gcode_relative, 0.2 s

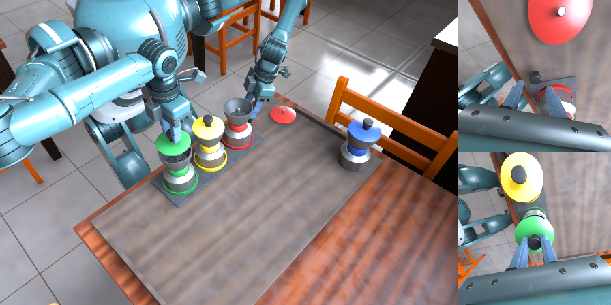R 292 -112 211, 0 0 -100, 100 0 0, 24. L 263 205 67, -14 -25 -96, 87 -49 0, 44. Base. Camera 785 -415 793, -46 46 -76, 71 70 0

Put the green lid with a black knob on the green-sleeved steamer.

T1 G91 G1 X-0.2 Y0.2 Z-2.4 A0.0 B0.0 C0.0 S0.3
